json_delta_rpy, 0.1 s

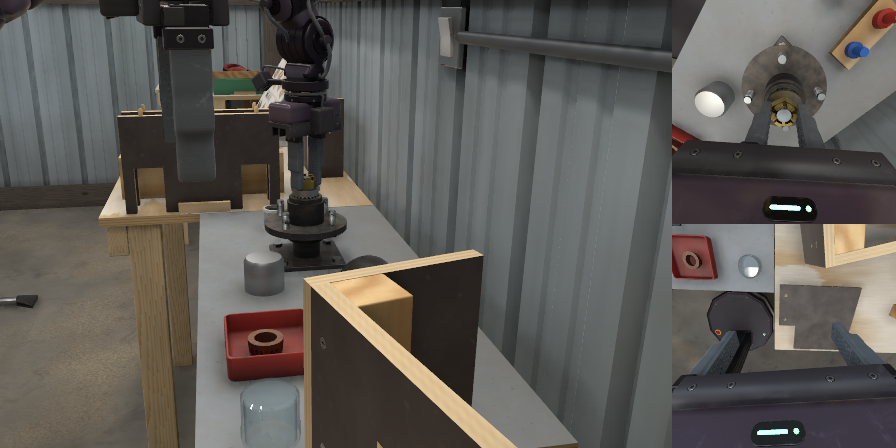R 390 -323 300, 0 0 -100, 14 -99 0, 110. L 539 224 131, 0 0 -100, 79 62 0, 28. Base. Camera 414 -759 382, 16 94 -31, 99 -17 1

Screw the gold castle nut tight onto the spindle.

{"left": {"position": {"x": -0.4, "y": 0.6, "z": 0.0}, "rotation": {"roll": 0.1, "pitch": 0.0, "yaw": -0.2}, "grip": 0.37}}
